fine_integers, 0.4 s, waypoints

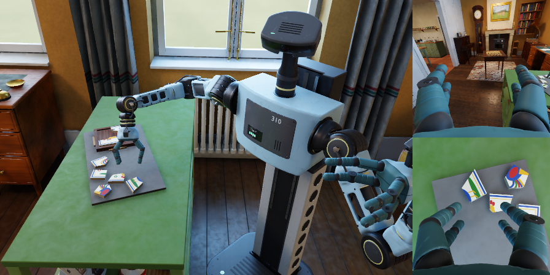R 383 -445 852, 27 37 -89, 82 -57 2, 65, tips 19 -41 131, 19 40 131, -19 41 131, -19 -41 131. L 361 372 1241, 85 -52 -7, -52 -85 -7, 112, tips 19 66 131, 19 -66 131, -19 -66 131, -19 66 131. Base. Camera 872 533 1644, -57 -62 -54, -75 67 2
38283,-44501,85224,-25333,-13348,-6332,6528,1857,-4112,13125,1857,4036,13119,-1857,4077,13119,-1857,-4073,13117,36078,37184,124124,19918,-6283,18898,11170,1857,6612,13103,1857,-6613,13102,-1857,-6613,13101,-1857,6616,13100,0,0,0

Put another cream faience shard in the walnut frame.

40914,-36835,83246,-23145,-16446,-5145,6528,1857,-4119,13156,1857,4050,13125,-1857,4034,13101,-1857,-4094,13113,36111,37220,124122,19899,-6285,18900,11170,1857,6612,13103,1857,-6616,13100,-1857,-6616,13100,-1857,6616,13100,-1,62,4
